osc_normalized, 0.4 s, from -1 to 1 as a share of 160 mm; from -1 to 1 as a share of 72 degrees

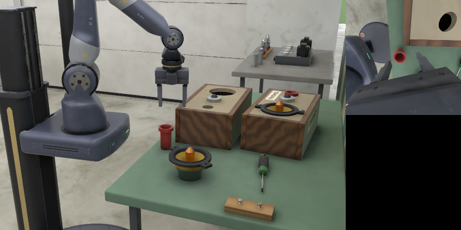R 337 110 161, 0 1 -100, 98 21 0, 70. Base. Camera 673 -1136 575, -24 91 -33, 97 26 0

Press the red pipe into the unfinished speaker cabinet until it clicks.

[-0.109, -0.149, -0.324, 0.003, -0.001, 0.008, -0.27, 0.000, 0.000, 0.000]
